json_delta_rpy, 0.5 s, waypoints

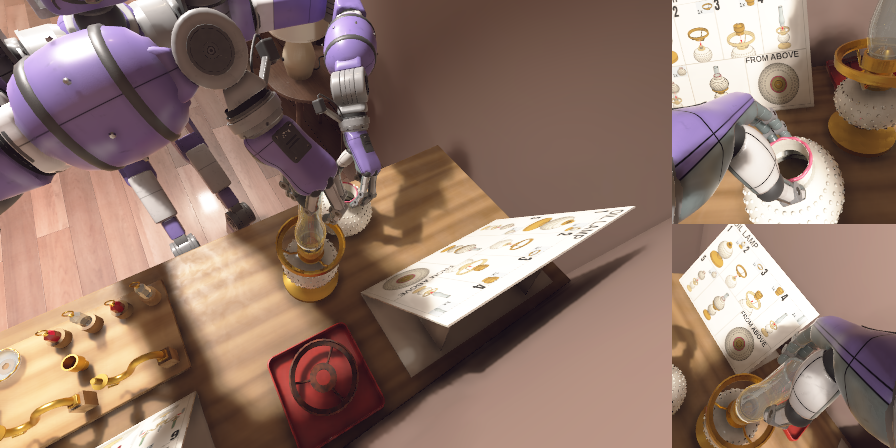R 566 85 291, 2 1 -100, 95 31 2, 54, tips 15 12 124, 23 81 126, 6 81 126, -10 42 60. L 491 246 99, 3 -42 -91, -100 -7 0, 55, tips 15 -10 125, 24 -79 126, 7 -80 125, -10 -40 66. Camera 778 -81 672, -36 38 -85, 65 76 7

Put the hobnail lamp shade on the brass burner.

{"right": {"position": {"x": -0.1, "y": -0.7, "z": 17.1}, "grip": 0.62, "thumb": {"thumb_x": 0.1, "thumb_y": -2.6, "thumb_z": -0.1}, "index": {"index_x": 0.0, "index_y": 2.9, "index_z": -0.1}, "middle": {"middle_x": 0.5, "middle_y": 2.8, "middle_z": -0.1}, "ring": {"ring_x": 0.0, "ring_y": -1.2, "ring_z": 5.3}}, "left": {"position": {"x": -1.3, "y": -0.7, "z": 21.6}, "grip": 0.37, "thumb": {"thumb_x": 2.4, "thumb_y": -33.6, "thumb_z": -6.4}, "index": {"index_x": -1.4, "index_y": 12.7, "index_z": -2.1}, "middle": {"middle_x": -0.8, "middle_y": 19.2, "middle_z": -4.9}, "ring": {"ring_x": 0.0, "ring_y": -0.1, "ring_z": -5.2}}}
